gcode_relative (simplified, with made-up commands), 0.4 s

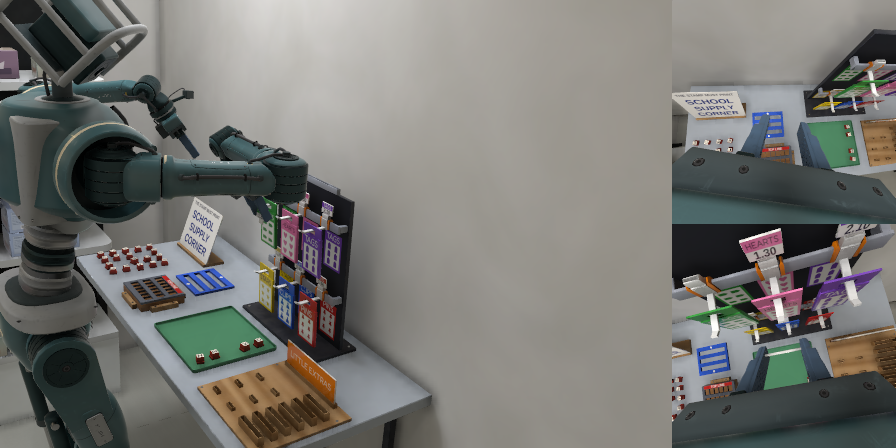R 467 -28 341, 47 0 -88, 0 -100 0, 43. L 443 325 415, 56 -16 -82, -27 -96 0, 40. Base. Camera -289 -1354 866, 56 76 -34, 82 -57 7

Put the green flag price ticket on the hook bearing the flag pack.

T1 G91 G1 X44.6 Y54.5 Z57.3 A0.1 B0.4 C-0.1 S38.3
